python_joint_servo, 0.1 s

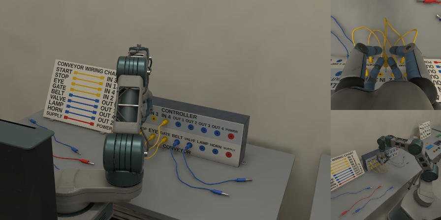R joints 64 -84 37 66 -2 77 -23, 576 19 972, 0 1 -100, 71 70 0, 26, tips 0 -26 157, 27 0 158, 0 19 159, -19 0 159. Torso joints 564. Base. Camera -749 -604 1625, 86 33 -38, 37 -93 5
arm.servo_j([1.113, -1.468, 0.647, 1.154, -0.027, 1.339, -0.397])
arm.gripper.move(0.026)
arm.move_thumb(0.000, -0.026, 0.157)
arm.move_index(0.027, 0.000, 0.158)
arm.move_middle(0.000, 0.019, 0.159)
arm.move_ring(-0.019, 0.000, 0.159)
torso.move(0.564)
base.move(0.000, 0.000, 0.000)

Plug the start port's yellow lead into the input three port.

arm.servo_j([1.071, -1.386, 0.703, 1.105, -0.021, 1.331, -0.406])
arm.gripper.move(0.011)
arm.move_thumb(0.000, -0.027, 0.158)
arm.move_index(0.026, 0.000, 0.157)
arm.move_middle(0.000, 0.004, 0.152)
arm.move_ring(-0.004, 0.000, 0.152)
